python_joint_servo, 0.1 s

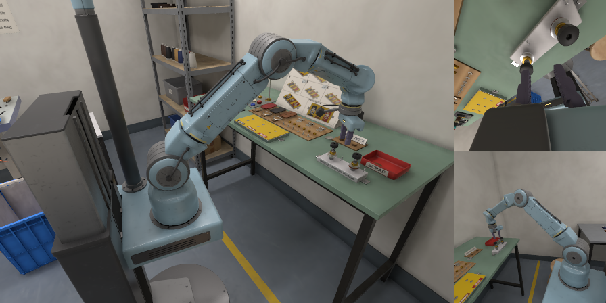R joints 7 42 8 73 -27 77 1, 670 -30 974, 0 0 -100, -37 -93 0, 35. Torso joints 483. Base. Camera 24 -607 1386, 29 81 -52, 93 -36 -3
arm.servo_j([0.122, 0.740, 0.132, 1.274, -0.479, 1.339, 0.024])
arm.gripper.move(0.035)
torso.move(0.483)
base.move(0.000, 0.000, 0.000)

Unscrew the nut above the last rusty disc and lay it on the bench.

arm.servo_j([0.211, 0.755, 0.190, 1.250, -0.530, 1.356, -0.283])
